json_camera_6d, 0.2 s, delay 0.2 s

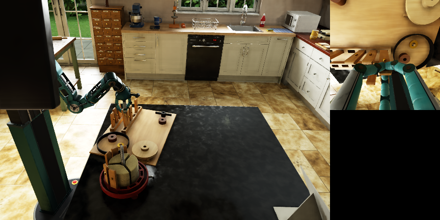R -248 5 1468, -1 85 53, -70 37 -61, 5, tips 0 -6 148, 6 4 148, -16 9 153. Base. Camera 952, 2 -85 -53
{"arm": {"position": [-0.248, 0.005, 1.468], "rotation": [0.711, 0.378, -0.593, -0.704, 0.366, -0.609], "gripper": 0.005, "thumb": [0.000, -0.006, 0.148], "index": [0.006, 0.004, 0.148], "middle": [-0.016, 0.009, 0.153]}, "base": [0.000, 0.000, 0.000]}

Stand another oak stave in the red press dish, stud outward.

{"arm": {"position": [-0.247, -0.002, 1.464], "rotation": [0.710, 0.380, -0.592, -0.704, 0.364, -0.610], "gripper": 0.024, "thumb": [0.000, 0.013, 0.135], "index": [-0.019, -0.011, 0.125], "middle": [0.022, -0.012, 0.121]}, "base": [0.000, 0.000, 0.000]}
